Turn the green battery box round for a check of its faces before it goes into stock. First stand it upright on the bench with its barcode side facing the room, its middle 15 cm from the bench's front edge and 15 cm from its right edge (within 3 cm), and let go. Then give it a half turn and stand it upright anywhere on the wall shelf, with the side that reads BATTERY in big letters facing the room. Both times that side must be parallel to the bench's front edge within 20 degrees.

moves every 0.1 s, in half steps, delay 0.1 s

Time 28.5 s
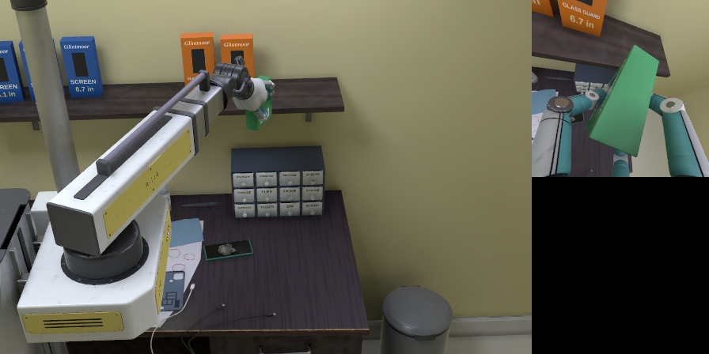C534 R488721673524565572595501468036t500467647i519512645m481512644e464681605

R391498557500438502500
R391498555500438502500
R389500549498438502500
R389500545498440502500
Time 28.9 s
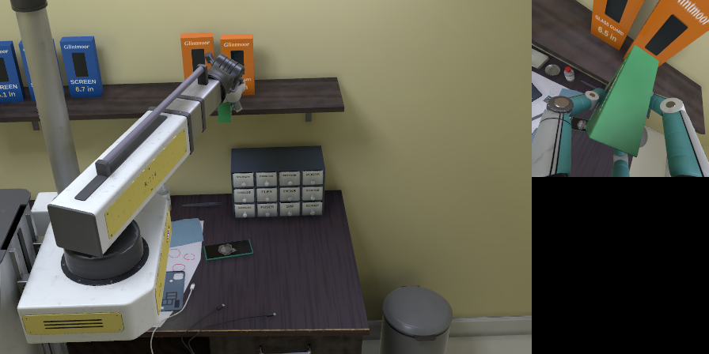C534 R464721685490564576599501512036t500467647i519512645m481512644e462682615

R390498542500440502500
R390498542500438500500
R396498541498438500500
R400498540498438502500
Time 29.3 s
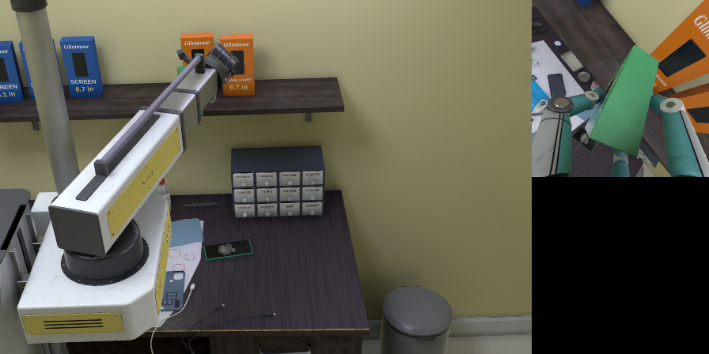C534 R439722695459565564584501553036t500467647i519512645m481512644e458682631

R406498539498440502500
R410500540498440502500
R417498545498440500500
R426498549500442500500
